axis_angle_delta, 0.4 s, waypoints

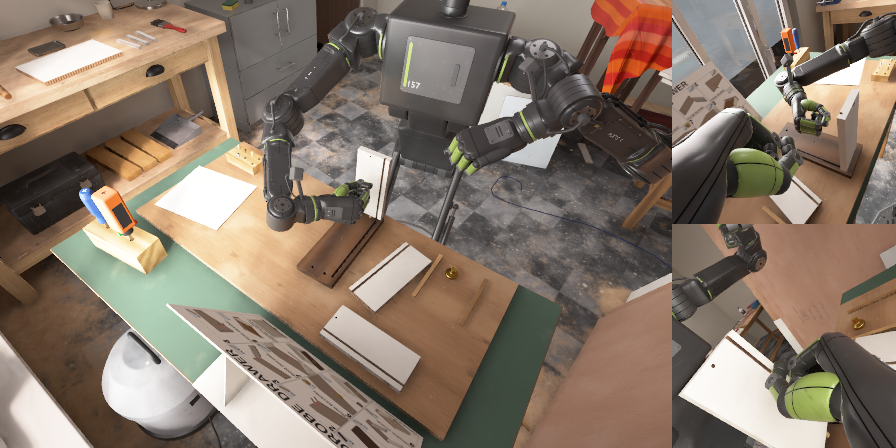R 382 -62 985, -98 14 -15, 14 99 0, 0, tips 35 65 102, 21 42 63, 5 40 64, -10 37 59, -22 37 55. L 384 126 1127, -21 -31 -93, -65 75 -10, 0, tips 35 -65 102, 20 -42 64, 5 -40 64, -10 -38 59, -22 -38 55. Base. Camera 1025 149 1594, -61 -27 -74, -42 91 1

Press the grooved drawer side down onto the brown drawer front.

right position: 0.0 0.0 0.0; rotation: -0.42 0.47 -0.78 0.1; thumb: 0.0 0.1 -0.1; index: 0.0 0.0 0.1; ring: 0.0 0.0 0.0; little: 0.0 0.0 0.0
left position: -1.8 -7.6 -2.0; rotation: 0.09 -0.42 -0.90 29.8; thumb: 0.0 0.0 0.0; index: 0.0 0.0 0.0; middle: 0.0 0.0 0.1; ring: 0.0 0.0 0.1; little: 0.0 0.1 0.0
base: 0.0 0.0 0.0
